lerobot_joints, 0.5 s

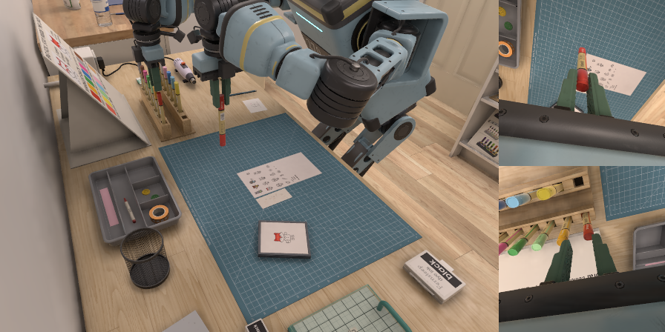R joints 120 3 -78 54 83 -100 41, 624 -29 180, 0 0 -100, -15 99 0, 29. L joints 124 43 -77 106 -83 104 -12, 489 200 228, 0 0 -100, -97 -23 0, 15. Torso joints 363. Base. Camera 661 920 652, -25 -72 -65, -95 32 1
{"right_j1.pos": 120.1, "right_j2.pos": 3.5, "right_j3.pos": -77.7, "right_j4.pos": 54.1, "right_j5.pos": 82.6, "right_j6.pos": -99.5, "right_j7.pos": 41.4, "right_grip.pos": 26, "left_j1.pos": 123.9, "left_j2.pos": 42.6, "left_j3.pos": -76.9, "left_j4.pos": 106.3, "left_j5.pos": -83.0, "left_j6.pos": 104.0, "left_j7.pos": -11.7, "left_grip.pos": 14, "t1.pos": 362.7, "forward.pos": 0.0, "left.pos": 0.0, "turn_left.pos": 0.0}

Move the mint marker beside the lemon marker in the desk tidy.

{"right_j1.pos": 119.4, "right_j2.pos": 12.9, "right_j3.pos": -79.0, "right_j4.pos": 59.7, "right_j5.pos": 83.8, "right_j6.pos": -98.6, "right_j7.pos": 37.7, "right_grip.pos": 26, "left_j1.pos": 123.9, "left_j2.pos": 42.6, "left_j3.pos": -76.9, "left_j4.pos": 106.3, "left_j5.pos": -83.0, "left_j6.pos": 104.1, "left_j7.pos": -11.7, "left_grip.pos": 0, "t1.pos": 362.2, "forward.pos": 0.0, "left.pos": -0.1, "turn_left.pos": 0.0}
